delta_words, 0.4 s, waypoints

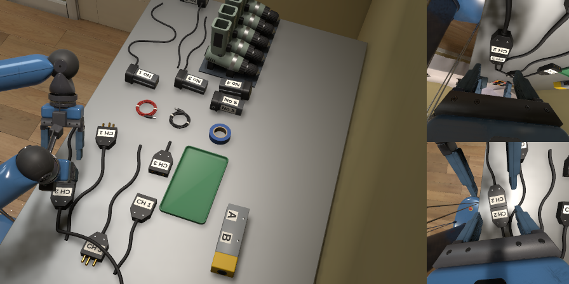R -287 1172 744, 1 89 46, 100 0 -1, 72. L -286 1177 812, -1 77 -64, 100 0 -1, 72. Camera 1273, 6 80 59, 100 -8 0

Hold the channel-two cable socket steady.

R down 43 near 1 L left 1 down 43
